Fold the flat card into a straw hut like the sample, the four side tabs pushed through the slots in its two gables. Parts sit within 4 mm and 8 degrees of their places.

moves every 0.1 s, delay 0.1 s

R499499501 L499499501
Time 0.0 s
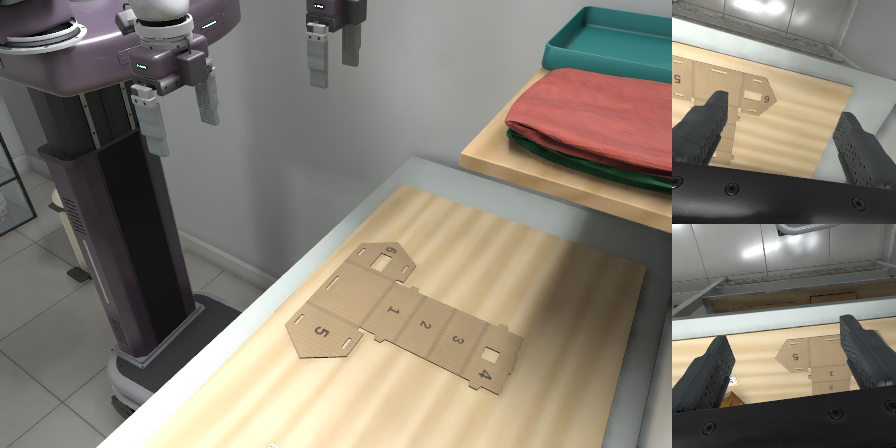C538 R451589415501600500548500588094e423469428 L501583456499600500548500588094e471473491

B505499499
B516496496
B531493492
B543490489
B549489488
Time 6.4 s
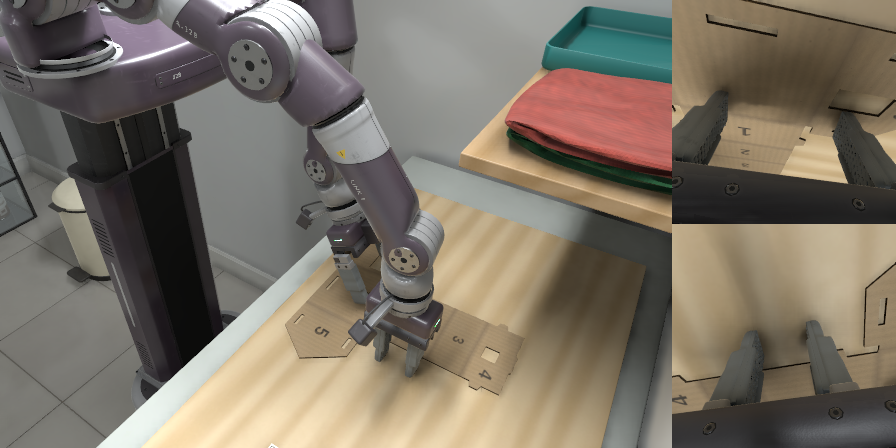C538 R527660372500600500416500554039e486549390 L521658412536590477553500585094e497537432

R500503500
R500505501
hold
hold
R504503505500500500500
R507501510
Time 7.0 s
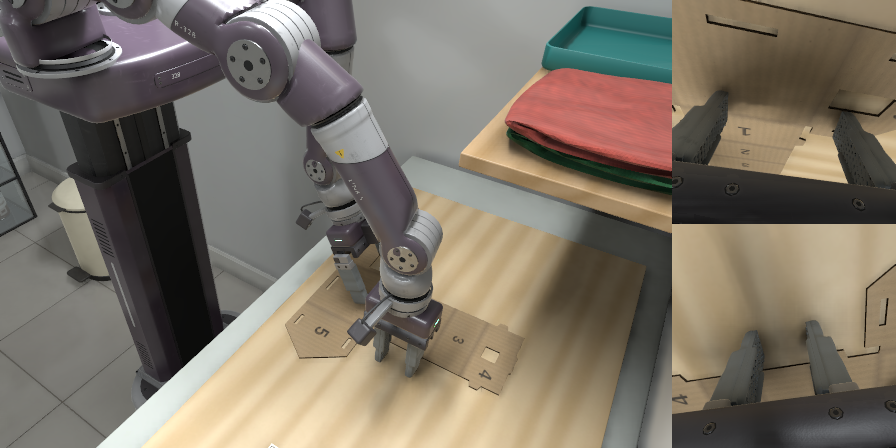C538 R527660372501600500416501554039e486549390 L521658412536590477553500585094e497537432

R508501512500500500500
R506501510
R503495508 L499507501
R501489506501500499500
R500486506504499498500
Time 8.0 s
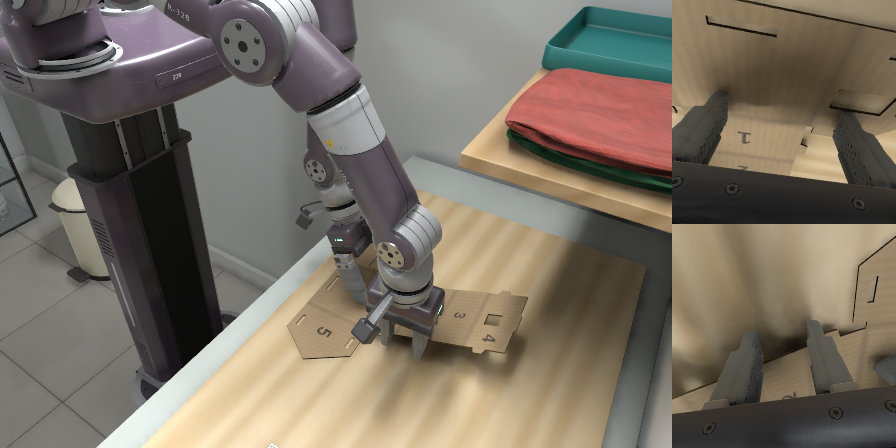C538 R529655377512597519410502544040e483545384 L521658413536591478552500586094e497537432

R496492508519489488500
R492489510518492488500
R486489514515497492500
R482491518511502496500
R478495521508506499500
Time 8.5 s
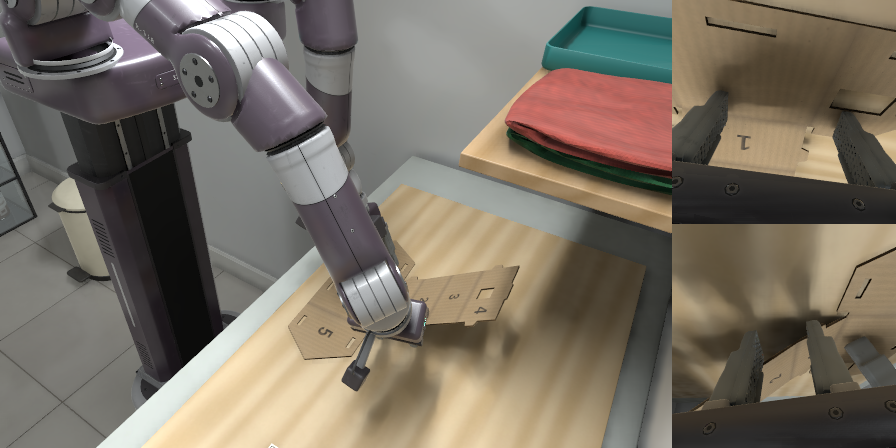C538 R526650380525584549407508535040e476546376 L521658413536591478551500586094e497537432

R478499521507508500500
R480505519507509501500
R481511517507509501500
R485514513506507501500
R489516508505505500500
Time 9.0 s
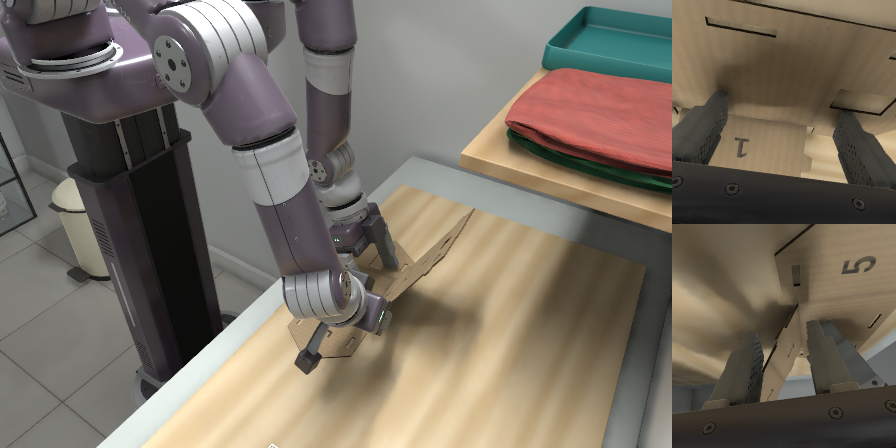C538 R516652388534577553414503550040e472546376 L521658413536591478552500585094e497537432

R492515504503503500500
R493513503
R494509503
hold
hold
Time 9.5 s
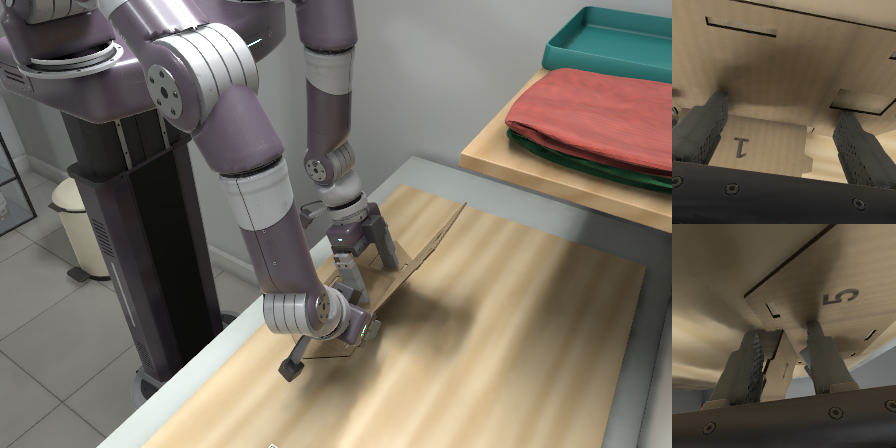C538 R514657389537575555416502554040e470551375 L520658413536591478552500585094e497537432

L501495504498502501500
L503483509495505501500
L506474512487510500500
L506472514480516499500
L506472514475519500500
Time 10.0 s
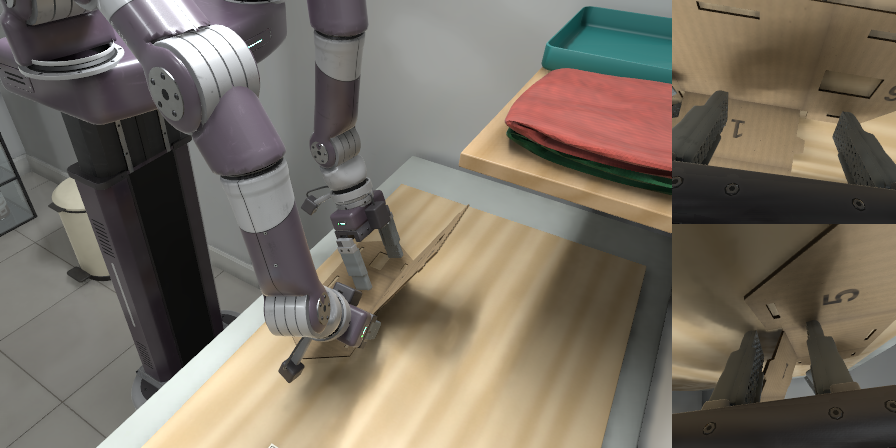C538 R514657389536575555416501554040e470551375 L523650416533587463561510578094e506531440

L506472513473520501500
L508472510472521500500
L511474506472521500500
L514477501472521500500
L517479496472521499500
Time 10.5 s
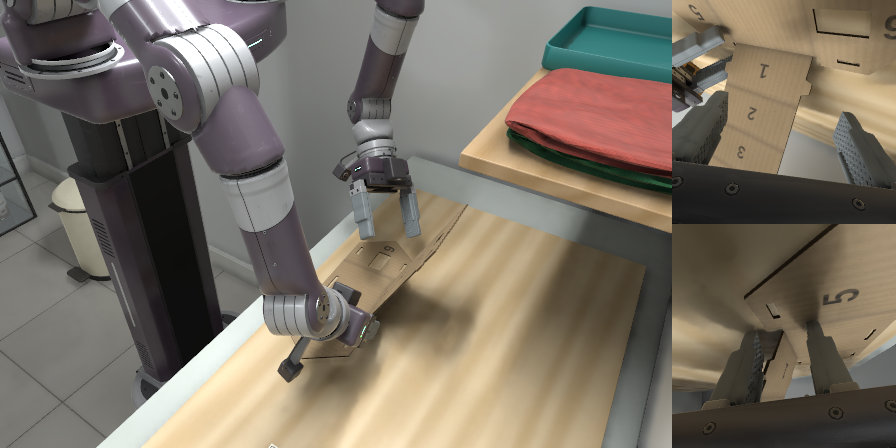C538 R513657389536575555416501554040e470551375 L527637420509558419583540538094e529536468

L519481494473521499500
L519482494473521499500
L518483493473521500500
L515485491474521500500
L509491487476519500500
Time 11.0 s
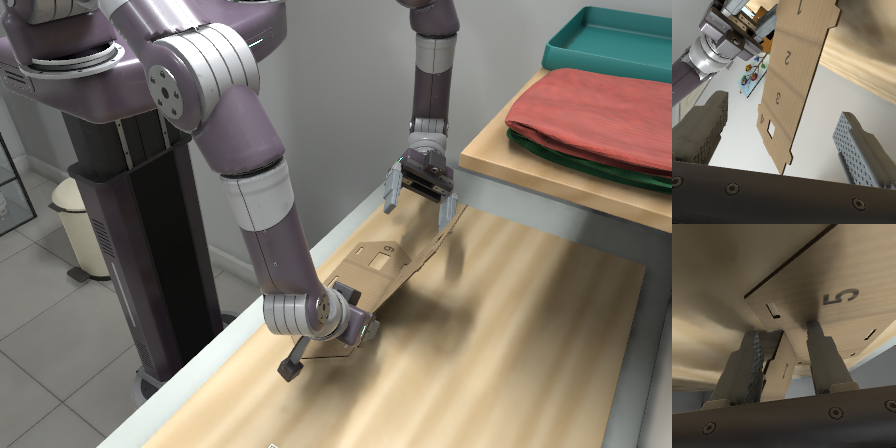C538 R513657389536575555416501554040e470550375 L538627416474512404587546482094e536557479

L503496481478516500500
L495498477484510500500
L489499476492505499500
L491500483
L496500492499499500500
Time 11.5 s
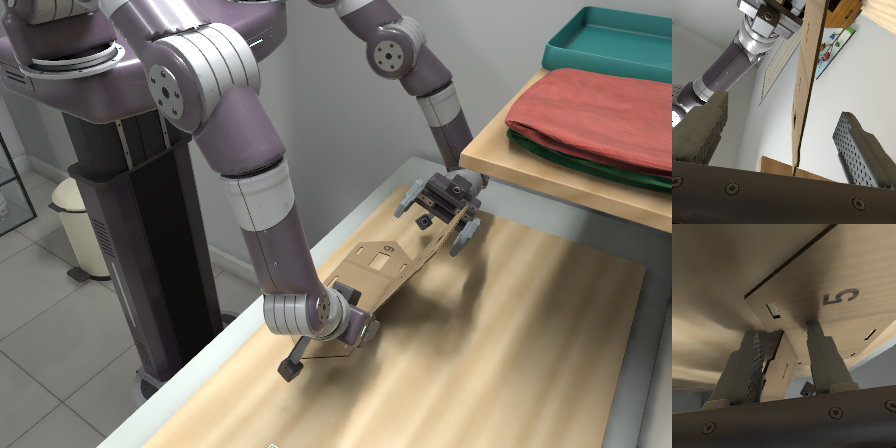C538 R513657389536575555416501554040e470550375 L537625406452486413579536451094e527579474

hold
hold
hold
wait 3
L499499499
hold
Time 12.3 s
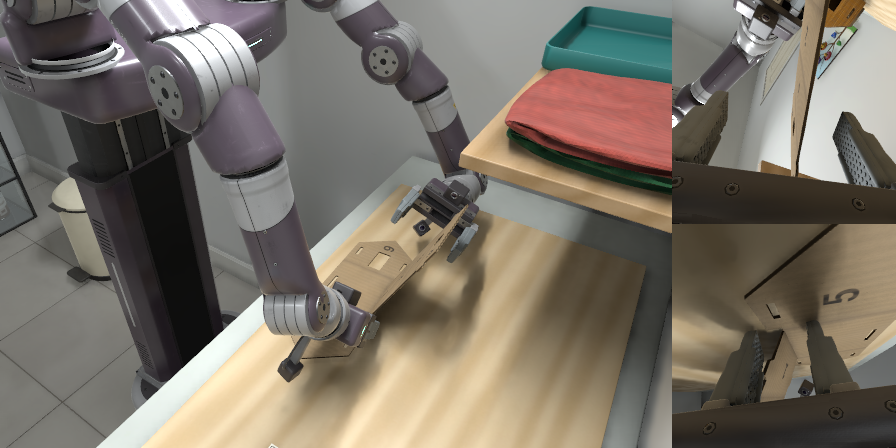C538 R513657389536575555416501554040e470551375 L536626405454486413580536452094e526579474

L499499500
hold
L500499500500500500460
L501499499500499502460
L501500499500499502460
L499500500501500501460
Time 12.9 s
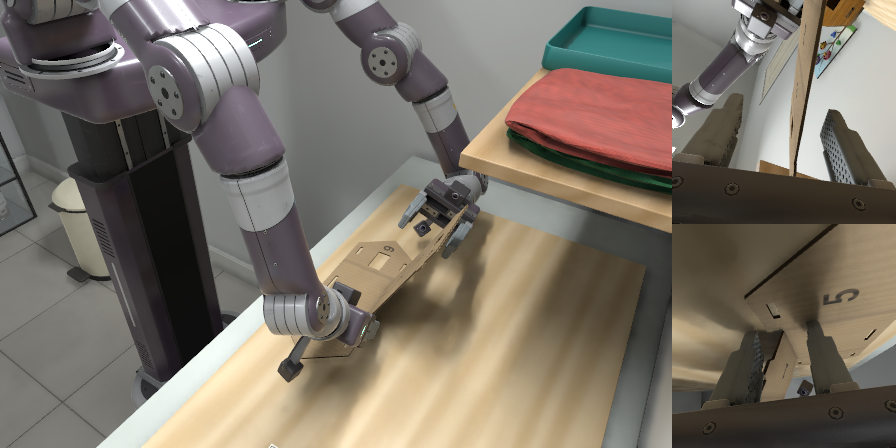C538 R513657389536575555416501554040e470551375 L537626404454485412580537452054e526580474

L497498501498500497460
L492496504492500488482
L487496508488500480500
L484496509487500476500
L484496509486501475500
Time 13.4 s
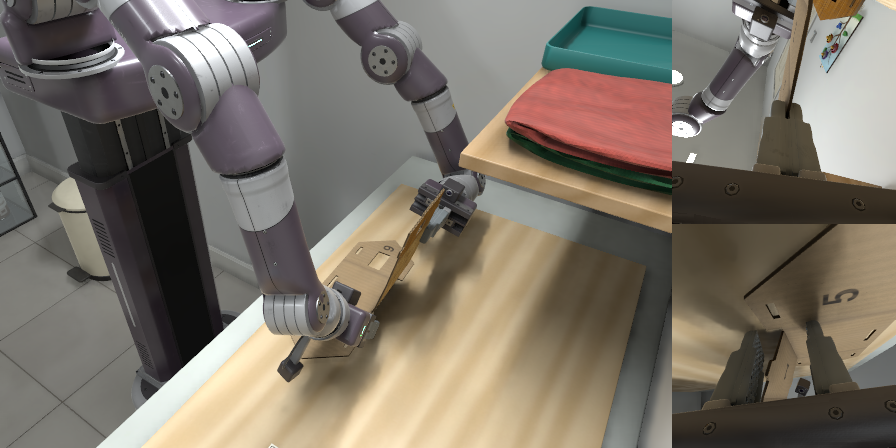C538 R513657389536575555416501554039e470551375 L534624406452483414585515450002e527577473

L484498509486501476500
L485499508486501476500
L485500508486501476500
L485501508486501475500
L485502508486500475500
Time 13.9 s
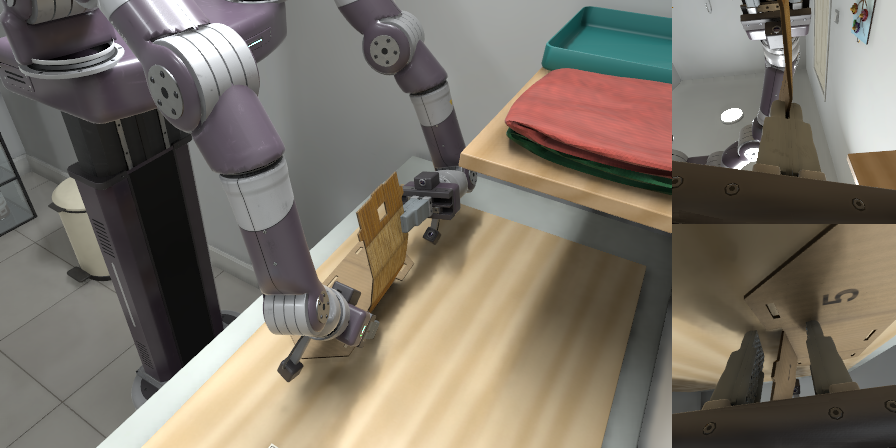C538 R513657389536575555416501554039e470551375 L526624411445484418580464452002e527574474

L486503508486500475500
L487504508486501476500
L487505507486501476500
L487506507486500475500
L488507507486500475500
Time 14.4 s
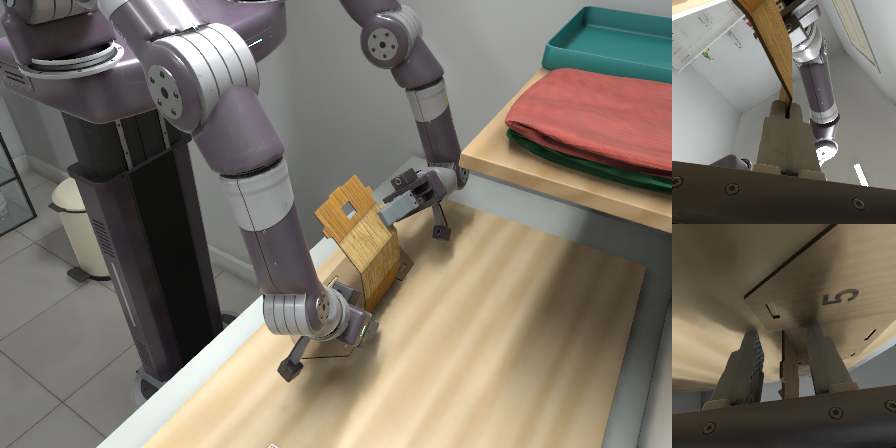C538 R513657389536575555416501554039e470551375 L519626415439489422555423468002e525572475

L490507505486500474500
L492508504485500473500
L493509504485500473500
L494509504485500474500
L494509503485500473500
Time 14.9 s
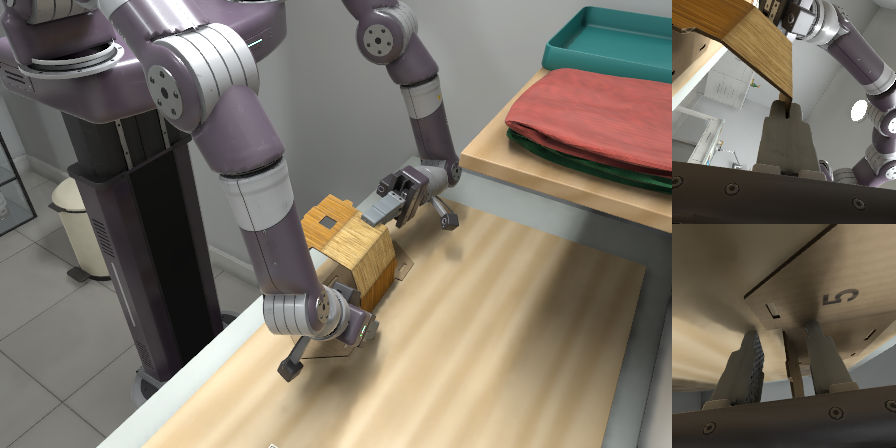C538 R513657389536575555416501554039e470551375 L514630418436497423512401493002e523571476

L495510502485500473500
L496510502485500473500
L496510502485500474500
L498510501485500474500
L499509500485500474500
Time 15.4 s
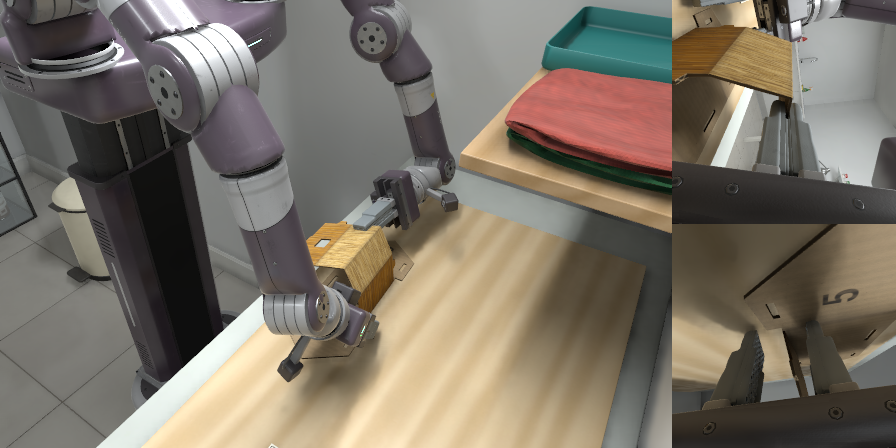C538 R513657389536575555416501554039e470551375 L512635419437506423464409522002e521571477

L499509500485500474500
L499508500488500479500
L498505500496500492500
L497502501504500505500
L496502502508500512500
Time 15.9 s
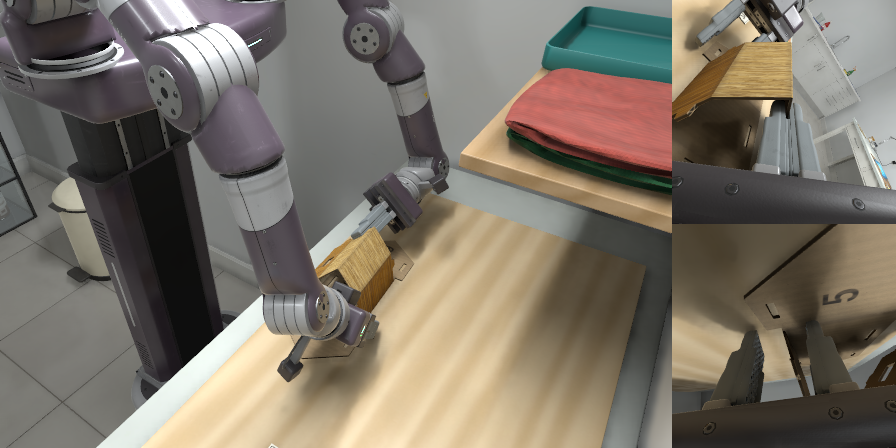C538 R513657389536575555416501554039e470551375 L511639420440511421439430537002e519572478

L496503502508500513500
L497502501507500511500
L498501501506500508500
hold
L499501500502500502500
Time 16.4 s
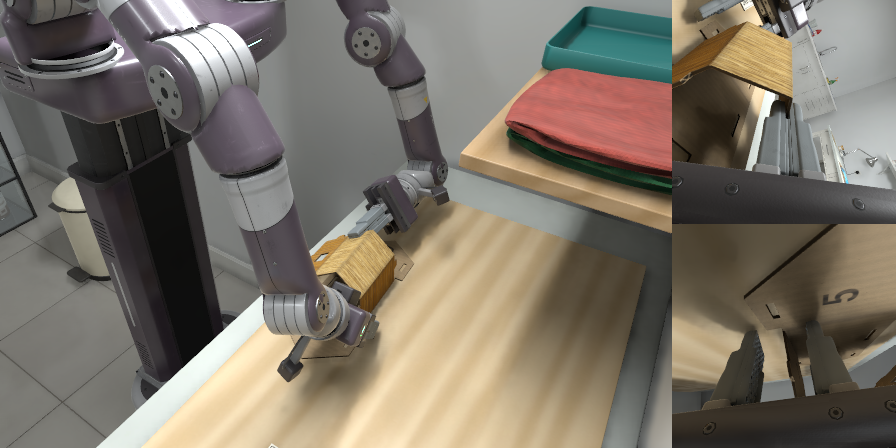C538 R513657389536575555416501554039e470551375 L510640420438508422453417529002e519573478

hold
hold
hold
L500500499501500501500
R497502500 L501500499502500502500
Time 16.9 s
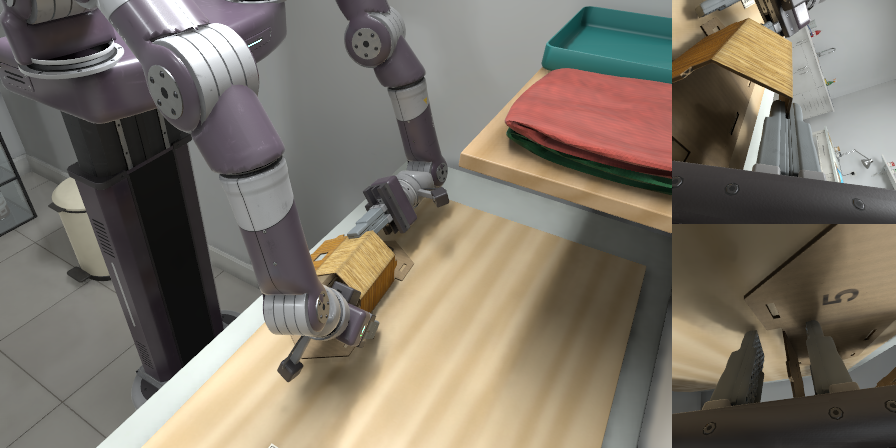C538 R513657389536575555416501554039e470551375 L510640420438508422454416528002e519574478

R490489492500501501500
R482475483500503502500
R476471487502512506500 L499499500
R471477498504521512500
R468482507506527516500
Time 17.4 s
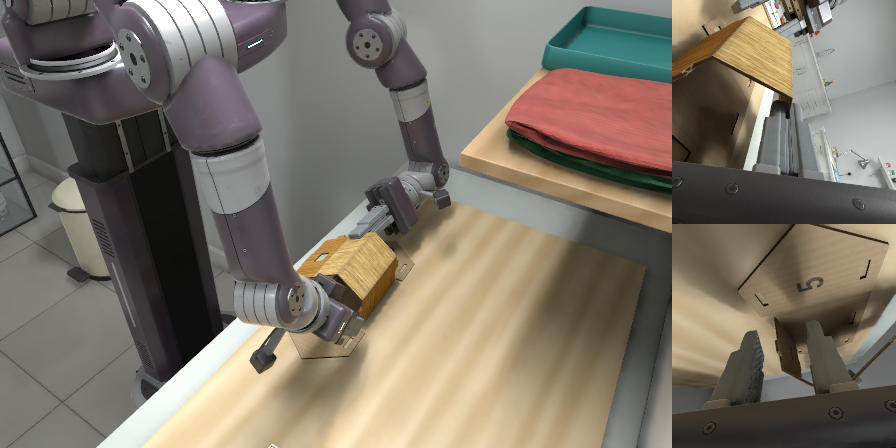C538 R504648384538577551427492567040e465537371 L511640420438508422455415527002e520574478

R467486512507530518500
R467488515507531518500
R470490519507532518500
R476494528507532519500e502482517
R483498536507531519500
